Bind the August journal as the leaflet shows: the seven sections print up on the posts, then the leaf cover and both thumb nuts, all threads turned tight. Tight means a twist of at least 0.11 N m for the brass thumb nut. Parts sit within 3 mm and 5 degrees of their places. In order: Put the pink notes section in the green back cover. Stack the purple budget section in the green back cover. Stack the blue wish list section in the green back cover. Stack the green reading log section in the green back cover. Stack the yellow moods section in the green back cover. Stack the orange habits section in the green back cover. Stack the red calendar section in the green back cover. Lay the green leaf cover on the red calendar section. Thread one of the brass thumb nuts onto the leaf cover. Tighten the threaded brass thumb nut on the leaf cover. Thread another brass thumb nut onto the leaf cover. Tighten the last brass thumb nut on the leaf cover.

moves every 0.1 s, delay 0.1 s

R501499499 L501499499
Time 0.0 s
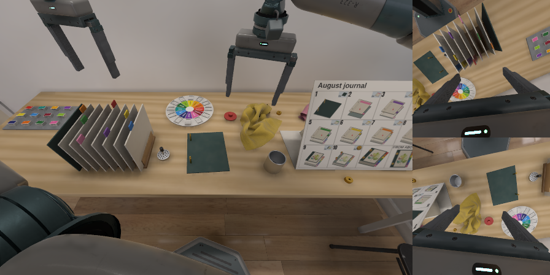C549 R532571354500600500405500532128e602517308 L414558370500600500405500532128e359512309 E519549

B497500504
B489499514
L499498497 B479498527
B468497540
B459495551
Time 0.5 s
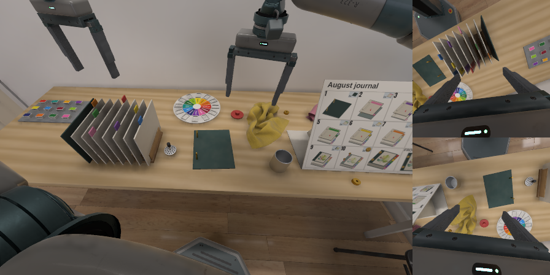C549 R532571354500600499405500533128e602517306 L414558369500600499405500532128e358512308 E519549

R499498496 B452494560
L502498498 B448493567
B444492571
B443492574
B444492573
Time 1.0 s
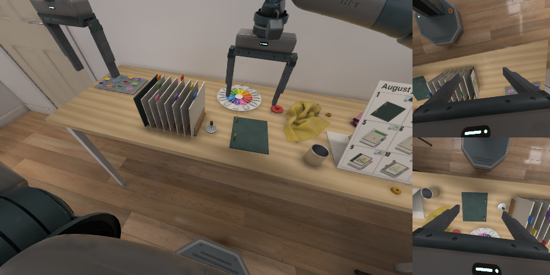C549 R533571354500600499405500532128e606517307 L414558370500600500405500532128e362512316 E519549

B446492569
B451493563
B458495555
B466496545
B474497533
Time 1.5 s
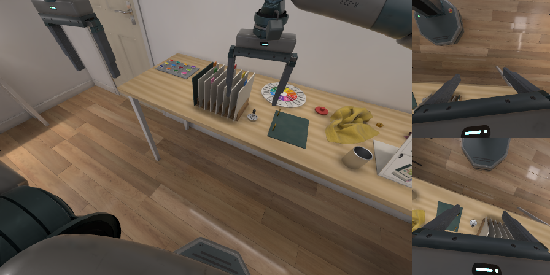C549 R533570354500600500405500532128e603517308 L415557370500600500405500532128e359512311 E519549

B485499520
hold
hold
hold
hold
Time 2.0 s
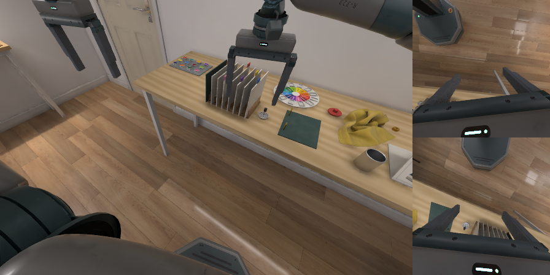C549 R533571355500600499405500533128e602517307 L415558370500600500405500532128e359512309 E519549

hold
hold
hold
hold
hold
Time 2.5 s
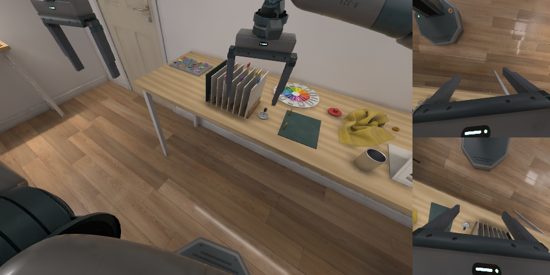C549 R532571354500600500405500532128e602517308 L414557370500600500405500532128e359512310 E519549

hold
hold
R509491495502500500500 L512503500503503497495e500506504
R519482492503500501500 L525509502505506495487e499513507
R531470488505500502500 L540516504509510491500e498522510
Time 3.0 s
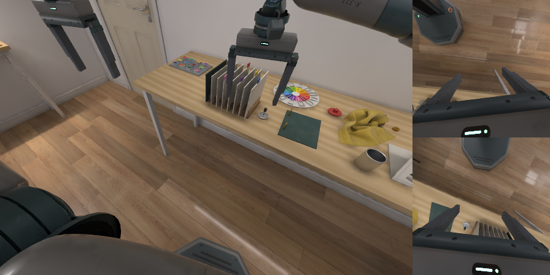C549 R534570354500600501405500532128e603517307 L416558370502600501406501534115e359512309 E519549

R539462485507500502500 L551519505511513489492
R544456483508500502500 L557521505513515487500
R546454482508500502500 L560522505513516486491
R547454482508500502500 L561522505514516486500
R547454482508500502500 L562522506513516486492
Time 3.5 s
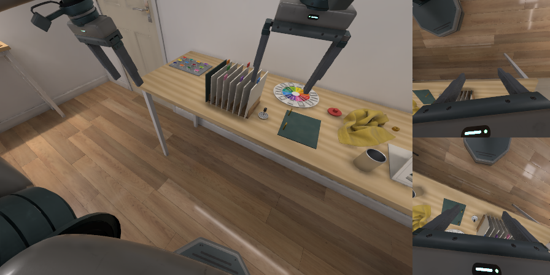C549 R550554348497599511406494532128e617511296 L437567373518597515415508552098e358519313 E519549

R547455482508500502500e534485460 L562522506514516485500e504508508
R547454481508499502500e531478454 L562521505514516485492
R547454481508500502500e529478452 L562521504514516485500
R547453481508500502500e527483454 L562521504514516486492
R547454482508500502500 L562521504513516486500
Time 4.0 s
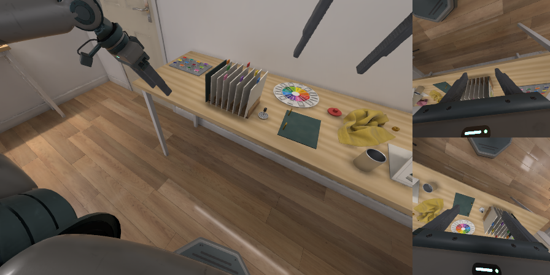C549 R568535341494597522406487531128e631503278 L461576376541588526431512571074e359523317 E519549

R545456483507500502500 L562521504513516485492
R538463485506500501500 L561521504514516485500
R529471488505500501500 L561521503514516485491
R518482492 L560520502514516485500
L561520502514517486492e526512530
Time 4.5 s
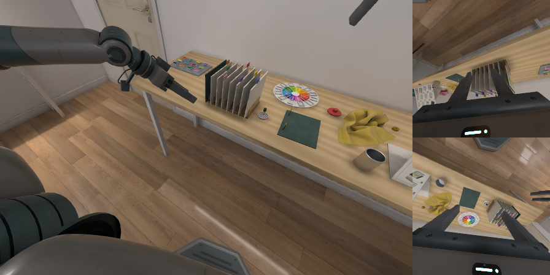C549 R584520336492595531406482529128e640501264 L486585378563572529450509586057e365527325 E519549

L561520502514516486500e530514532
L560520502514516486492
L560521501514516485500
R500499498 L559520501514516485491
L559520501514516485500
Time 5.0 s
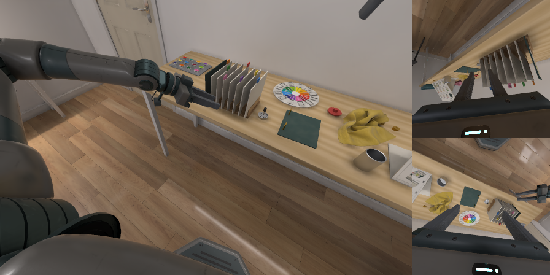C549 R585519335492594532406482529128e640501262 L511594379581553524472499596032e376533338 E519549

L557519502514514485493
L548516503512509486500
L536511504511504487500
L526507506510500487497
L516503507508496488500e505574491
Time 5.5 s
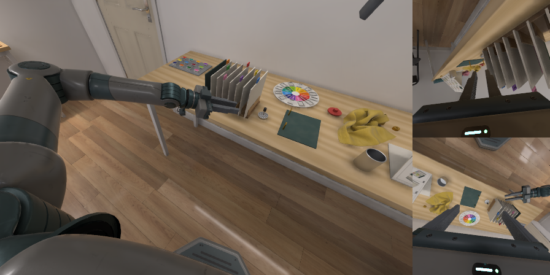C549 R585519335492595532406482529128e640500262 L530600380592535518486487598025e388554347 E519549

L506499509506492489500
L498495510504488490500
L490493511502485490500e495571471
L482489513501481490500e496570466
L476486514500479490500
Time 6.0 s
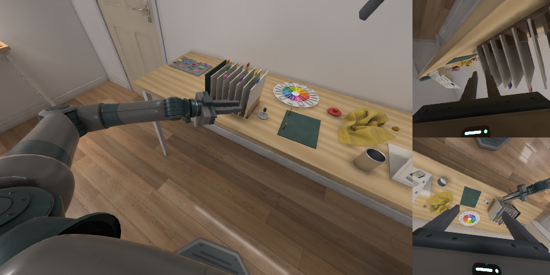C549 R585519335492594532406482529128e640501262 L532600384593518532471482594022e388583340 E519549

L472484514500477490500
L469484514499476490500
L469484513499476490500
L468484513499476490500
L468484513499476491500
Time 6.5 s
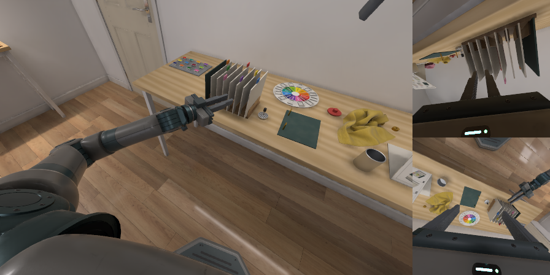C549 R585519335491594532406482529128e641501262 L521594390580507559441489580022e388607326 E519549

L471485514499476491500
L475485516498477491500e531537483
L485488519499482493500
L498492522499489495500
L506496519
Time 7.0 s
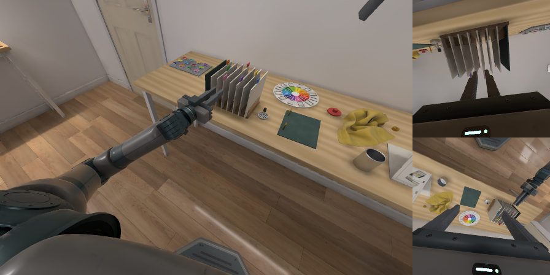C549 R585519335492594532406482529128e640501262 L511589396560501580420499560022e397623317 E519549

L506498512500498499500
hold
hold
hold
hold
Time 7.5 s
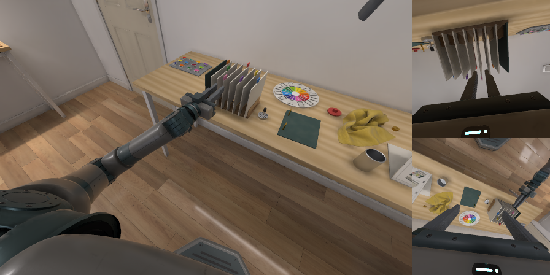C549 R585519335492594532406482529128e640501262 L513589401557500582418500557022e402625319 E519549

hold
hold
L500498498
R499498498
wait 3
L500499500
L505498506
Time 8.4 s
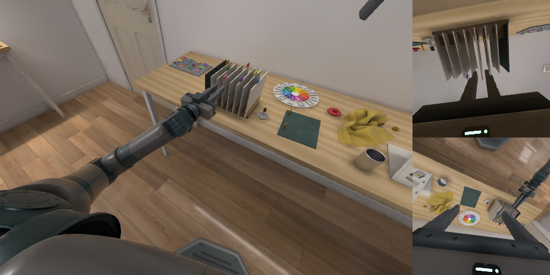C549 R585519335492594532406482529128e640501262 L513588400557500582418500557022e402625319 E519549

L510498514
L515499521
L516499524
L516499523
L514498519
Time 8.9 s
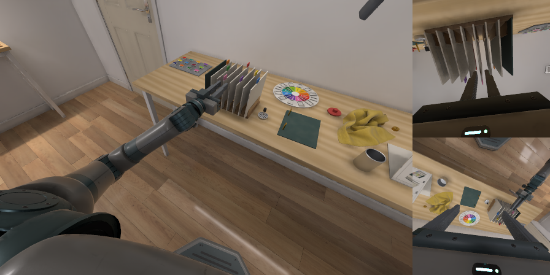C549 R585519335492594532406482529128e640501262 L518588407557500582418500557022e407624322 E519549

L509499512
L504499506
L501499502
hold
hold
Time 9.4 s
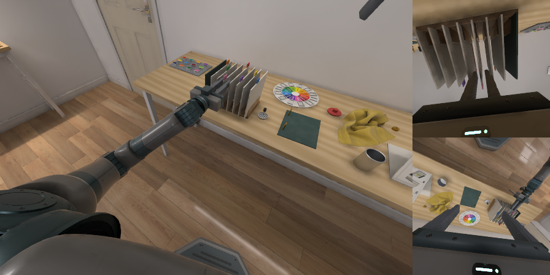C549 R585519335492594532406482529128e640501262 L521588412557500582418500557022e412624325 E519549

L499499499500499499478
hold
hold
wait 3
L499486497e497490510
L498471495501501501500e496483517
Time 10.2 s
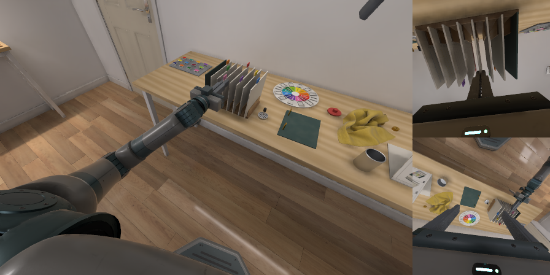C549 R585519335492594532406482529128e640501262 L520588412557500582418500557003e412624325 E519549

L496454494e496474524
L495444493e499470527
L496435493e502465531
L496430493e505461533
L496427493e508459533
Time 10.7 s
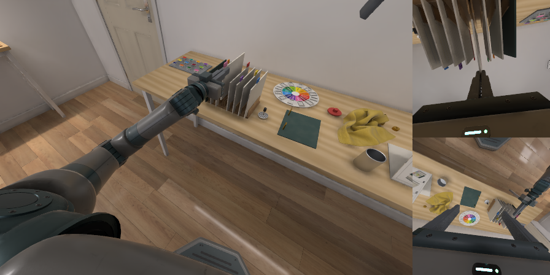C549 R585518335492594532406482529128e640500262 L519571410557500582418499557003e411614333 E519549

L496426493e510455533
L496426493e511454531
L496426493e512451530
L497426492e514450528
L500431489502501501500e515450525
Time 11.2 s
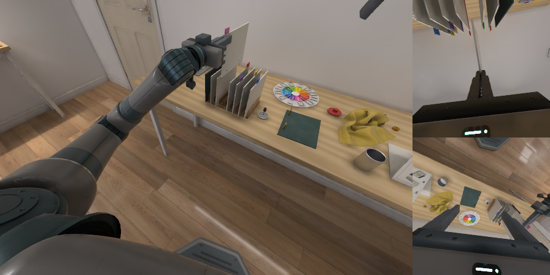C549 R585518335492594532406482529128e640500262 L518545408557500582418499557003e414596347 E519549

L512456478505502506500
L526486466508504512500
L537512457511506516500
L542526454512507518500
L544532452512508519500
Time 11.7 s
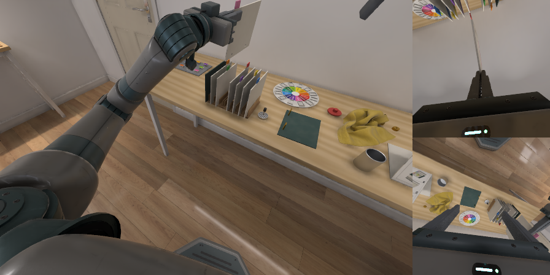C549 R585518335492594532406482529128e640500262 L524528398560501580421487559003e421583354 E519549

L544535452512507519500e523503503
L544536451513507520500
L544536451513507520500
L544536451512508520500
L544536451512508520500
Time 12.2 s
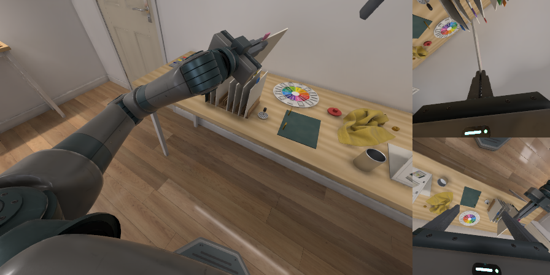C549 R585518335492594532406482529128e640500262 L542542379567504575435455561003e431584356 E519549

L544536452512507520500
L543536451513507519500e543498500
L543536451513507519500
L543537451512508520500
L543537452512508520500
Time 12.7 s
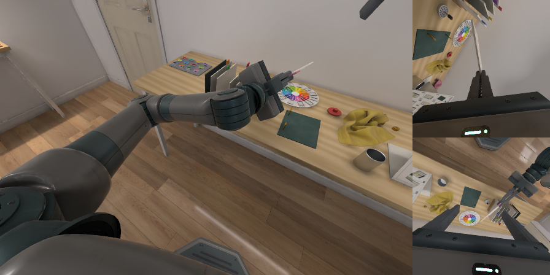C549 R585518335492594532406482529128e640500262 L561557360571511569456430556003e449584356 E519549

L543537453512507520500e551495494
L543538455513506519500e553494491
L544538459514505519500e556493487
L546541469515502518500e555497484
L547543482516498515500e553502480
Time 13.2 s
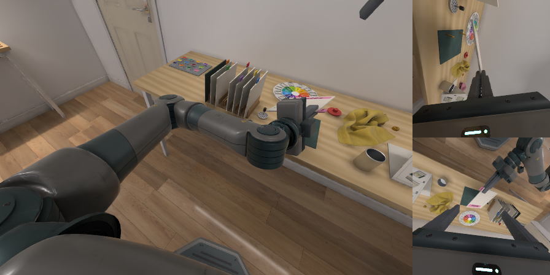C549 R585519335492594532406482529128e640500262 L579573341573519565483412544003e470582353 E519549

L546543501517494511500e547504479
L543541518518490507500
L540538533518486503500
L535536541517485500500
L528535539515486498500e528517476
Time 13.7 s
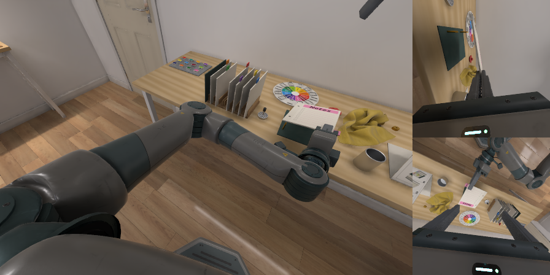C549 R585518335492594532406482529128e640500262 L598590342563513576495402521003e490584344 E519549

L521535532512489498500
L512534520
L505531511
L500522504
hold
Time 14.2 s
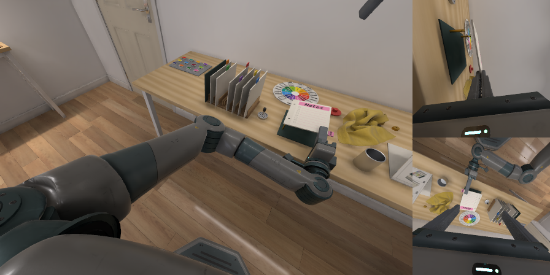C549 R585519335491594532406482529128e639500262 L607605354552500585491401505003e498592336 E519549

hold
hold
hold
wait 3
L498498500
hold
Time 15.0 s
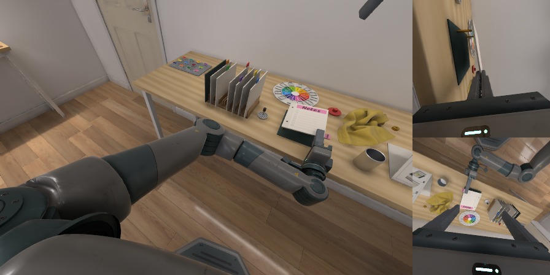C549 R585519335491594532406482529128e640500262 L607608354552500586491401505003e497594335 E519549

hold
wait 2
L499499500501499500500
L499501500
L499503500
L499504499
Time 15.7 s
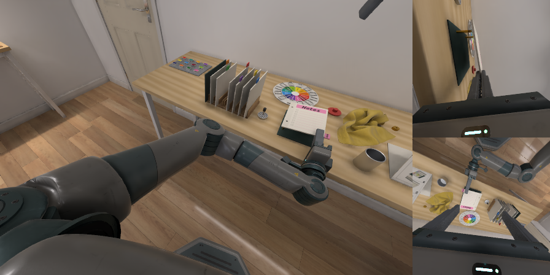C549 R585519335491594532406482529128e640500262 L607608355551500586491401505003e498594335 E519549

L499503499
L499502499
L500501500
hold
L499499501
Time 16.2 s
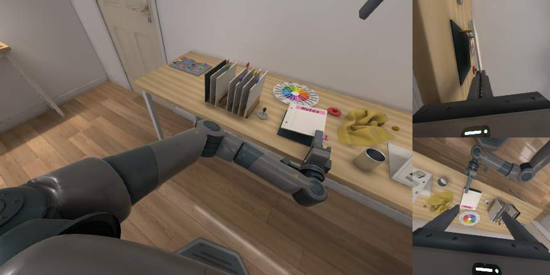C549 R585519335491594532406482529128e640500262 L607610355551499586491400505003e498595334 E519549

L498498501
L497498501
L497498500
L497499499
L498499498
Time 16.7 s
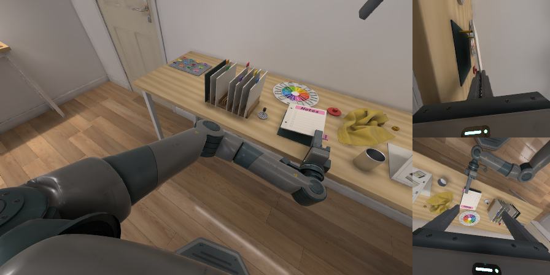C549 R585519335491594532406482529128e640500262 L606610355551500586491400505003e497595335 E519549

L498499497
L499498497
L500499498
L501501499
L500502500
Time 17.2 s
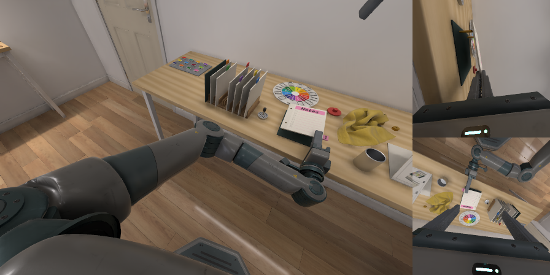C549 R585519335491594532406482529128e640500262 L606610355551500586491400505003e497595334 E519549

L500503501
L499502501e501499500
L498502501e501499500
L497501500e501499500
L497501499
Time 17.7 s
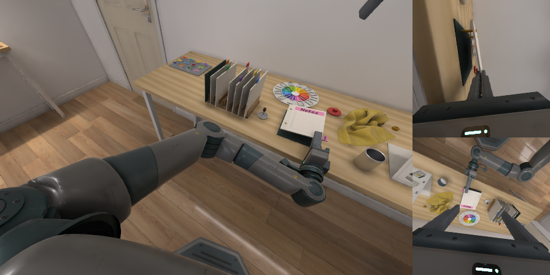C549 R585519335491594532406482529128e640500262 L607612355551500586491400505003e498595334 E519549

hold
L499500498
hold
L500499499
L499500500
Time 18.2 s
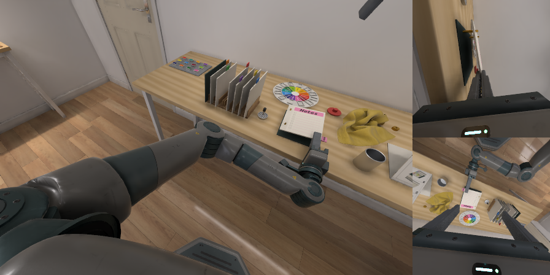C549 R585519335491594532406482529128e640500262 L606613355551500586491400505003e498595334 E519549

L499502500
L499504500
L499505500
L499505499
L499505499
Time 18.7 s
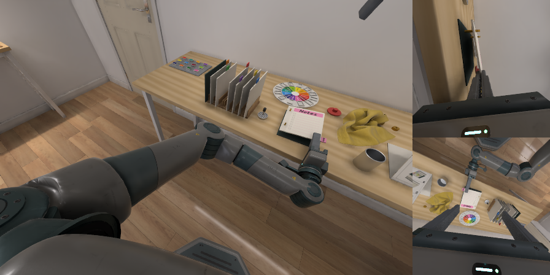C549 R585519335491594532406482529128e640500262 L606614355551500586491400505003e498596334 E519549

L499505499
L499505499
L499504499
L498504499499500499500
L498502500499500498500
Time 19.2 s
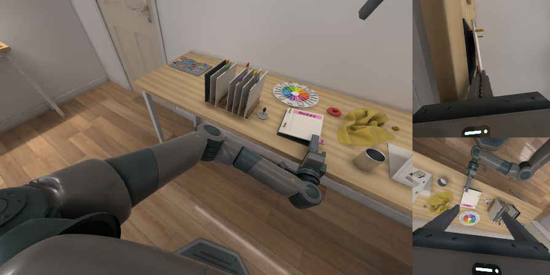C549 R585519335491594532406482529128e640500262 L607617355551500586491400505003e498598333 E519549

L498501500498500496500
L498499500498500496500
hold
hold
hold
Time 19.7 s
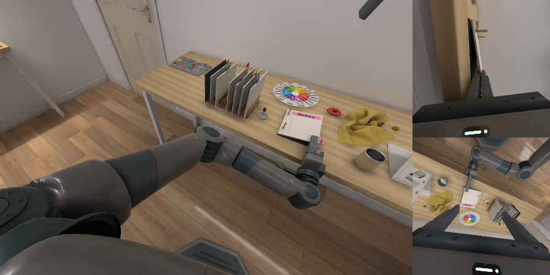C549 R585519335491594532406482529128e640500262 L606618355551500586487401508003e497599332 E519549

L499495500499500498500
L498493500498500496519
L498491500497500494500
L497492499497500495500
L492494490498500496500e499501501
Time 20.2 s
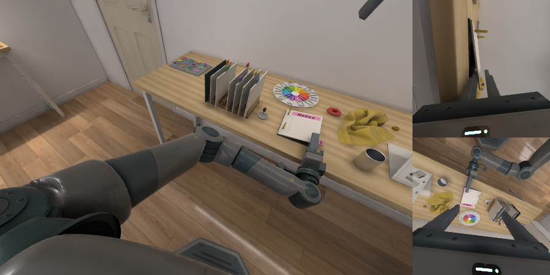C549 R585519335491594532406482529128e640500262 L606616355551500586484402510022e496599333 E519549

L486495479
L480491469
L476483466500500499500
L475467476497501498500e491493510
L475452492495502496500e485482520
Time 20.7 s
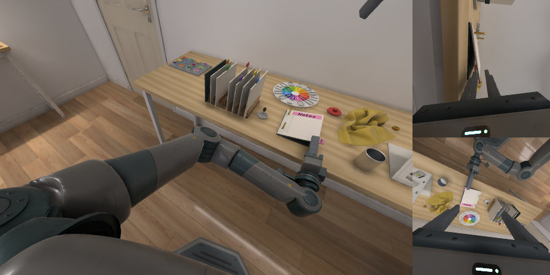C549 R585518335491594532406482529128e640500262 L601613347551500586481403512022e495600333 E519549

L477440507493503495500e479473528
L478436516493504494500e476470530
L478434519492504493500e474469529
L479434519492504493500e474469527
L479433519492505493500e473469525
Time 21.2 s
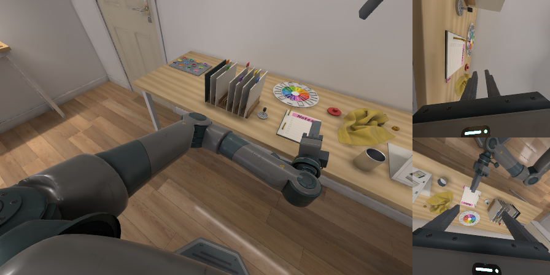C549 R585518335491594532406482529128e640500262 L592591349555505583475406522022e487591343 E519549

L479433519492505493500e473469523
L479434519492504493500e475468521
L479434519492504494500
L479434519492504494500
L479433519492505494500
